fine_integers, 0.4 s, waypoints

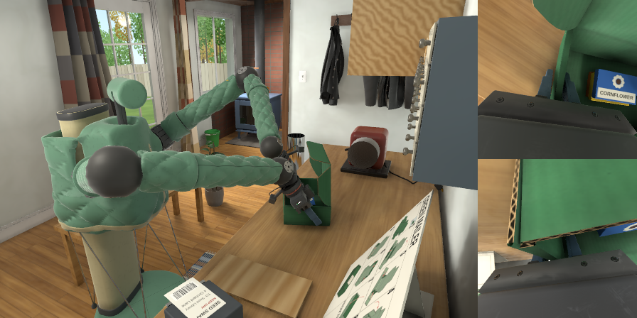R 860 -208 26, 59 8 -80, -13 99 0, 28. L 802 12 31, 59 7 -80, 12 -99 0, 19. Base. Camera 852 -1141 570, -24 91 -34, 97 24 -4
85968,-20773,2644,-1662,24983,588,2809,80194,1229,3095,-29426,-1813,-9691,1930,0,0,0

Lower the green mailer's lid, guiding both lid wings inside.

82752,-21221,7429,-468,24956,1061,2809,77824,1202,7995,-29301,-1775,-10040,2819,-38,-18,-5
